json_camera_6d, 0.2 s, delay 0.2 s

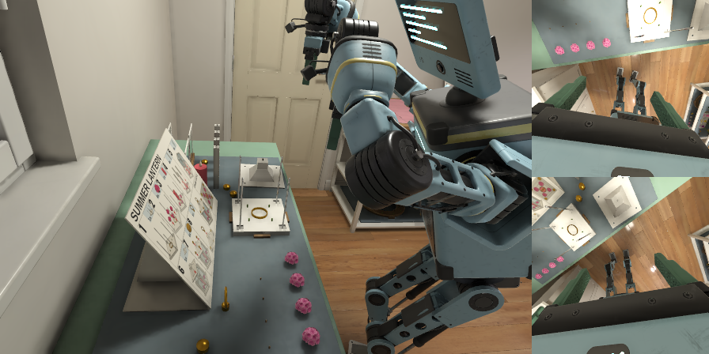R 137 -320 1010, -9 85 51, 25 -48 84, 110. L 160 -100 741, -9 85 52, 25 -48 84, 110. Base. Camera 1514, 8 -86 -51
{"right": {"position": [0.137, -0.320, 1.010], "rotation": [-0.963, -0.208, 0.174, 0.255, -0.477, 0.841], "gripper": 0.110}, "left": {"position": [0.160, -0.100, 0.741], "rotation": [-0.963, -0.209, 0.169, 0.252, -0.481, 0.840], "gripper": 0.110}, "base": [0.000, 0.000, 0.000]}

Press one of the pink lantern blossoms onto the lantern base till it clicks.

{"right": {"position": [0.134, -0.320, 1.010], "rotation": [-0.963, -0.201, 0.178, 0.255, -0.478, 0.841], "gripper": 0.110}, "left": {"position": [0.157, -0.102, 0.742], "rotation": [-0.964, -0.199, 0.174, 0.251, -0.482, 0.839], "gripper": 0.110}, "base": [0.000, 0.000, 0.000]}
